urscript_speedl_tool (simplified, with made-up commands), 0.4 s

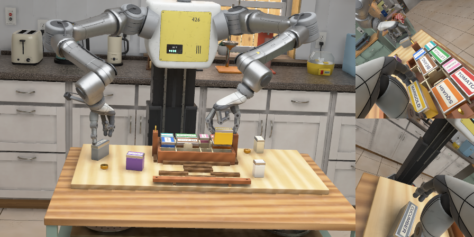R -244 620 1913, 1 100 0, 37 0 93, 92, tips 10 -3 134, 26 105 135, 7 105 135, -11 44 71. L 194 573 1920, 1 100 -1, 100 -1 6, 61, tips 12 -12 134, 26 -89 135, 7 -89 135, -11 -47 60. Base. Camera 715, 1 27 96, 100 -5 0

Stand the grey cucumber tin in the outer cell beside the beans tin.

right: speedl(in_tool([-0.001, 0.001, 0.052, 0.00, 0.00, 0.00]), a=5)
right: rq_move(36)
right: set_thumb([-0.001, 0.005, 0.000])
right: set_index([0.000, -0.008, 0.000])
right: set_middle([0.000, -0.008, 0.000])
right: set_ring([0.000, 0.000, 0.000])
left: speedl(in_tool([0.000, 0.001, 0.036, -0.03, -0.02, 0.00]), a=5)
left: rq_move(141)
left: set_thumb([0.000, 0.000, -0.002])
left: set_index([0.000, 0.000, 0.000])
left: set_middle([0.000, 0.000, 0.000])
left: set_ring([0.000, 0.000, 0.000])
set_base([0.000, 0.000, 0.000])
